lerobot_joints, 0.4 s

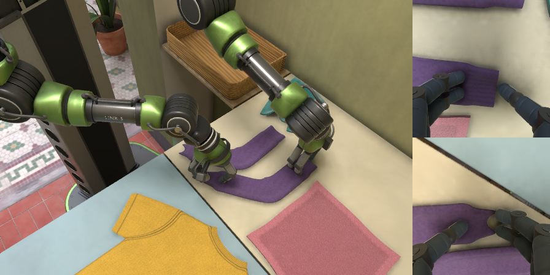R joints -30 -5 92 -11 -48 -163, 450 -28 17, 1 1 -100, -96 -29 -1, 35, tips 0 -26 145, 12 26 146, -12 26 146. L joints -14 33 41 -40 -76 -81, 634 148 17, -1 -2 -100, 29 96 -2, 43, tips 0 30 145, 12 -29 147, -12 -29 146. Torso joints 746. Base. Camera 683 -412 776, -33 51 -79, 84 54 0
{"right_j1.pos": -29.7, "right_j2.pos": -5.0, "right_j3.pos": 92.4, "right_j4.pos": -10.8, "right_j5.pos": -48.0, "right_j6.pos": -163.0, "right_grip.pos": 28, "right_thumb_x.pos": 0.0, "right_thumb_y.pos": -26.4, "right_thumb_z.pos": 145.4, "right_index_x.pos": 11.5, "right_index_y.pos": 25.8, "right_index_z.pos": 146.3, "right_middle_x.pos": -11.5, "right_middle_y.pos": 25.8, "right_middle_z.pos": 146.3, "left_j1.pos": -14.3, "left_j2.pos": 32.7, "left_j3.pos": 41.0, "left_j4.pos": -40.4, "left_j5.pos": -76.0, "left_j6.pos": -81.3, "left_grip.pos": 34, "left_thumb_x.pos": 0.0, "left_thumb_y.pos": 30.4, "left_thumb_z.pos": 144.9, "left_index_x.pos": 11.5, "left_index_y.pos": -29.4, "left_index_z.pos": 146.5, "left_middle_x.pos": -11.5, "left_middle_y.pos": -29.3, "left_middle_z.pos": 146.4, "t1.pos": 745.8, "forward.pos": 0.0, "left.pos": 0.0, "turn_left.pos": 0.0}

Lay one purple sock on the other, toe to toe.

{"right_j1.pos": -29.6, "right_j2.pos": -4.6, "right_j3.pos": 91.5, "right_j4.pos": -10.7, "right_j5.pos": -47.8, "right_j6.pos": -163.1, "right_grip.pos": 25, "right_thumb_x.pos": 0.0, "right_thumb_y.pos": -22.9, "right_thumb_z.pos": 145.0, "right_index_x.pos": 11.5, "right_index_y.pos": 21.8, "right_index_z.pos": 146.3, "right_middle_x.pos": -11.5, "right_middle_y.pos": 21.8, "right_middle_z.pos": 146.3, "left_j1.pos": -14.3, "left_j2.pos": 33.3, "left_j3.pos": 39.2, "left_j4.pos": -40.6, "left_j5.pos": -75.3, "left_j6.pos": -80.7, "left_grip.pos": 32, "left_thumb_x.pos": 0.0, "left_thumb_y.pos": 27.4, "left_thumb_z.pos": 145.9, "left_index_x.pos": 11.5, "left_index_y.pos": -25.3, "left_index_z.pos": 147.3, "left_middle_x.pos": -11.5, "left_middle_y.pos": -26.4, "left_middle_z.pos": 147.1, "t1.pos": 745.2, "forward.pos": 0.0, "left.pos": -0.2, "turn_left.pos": 0.0}
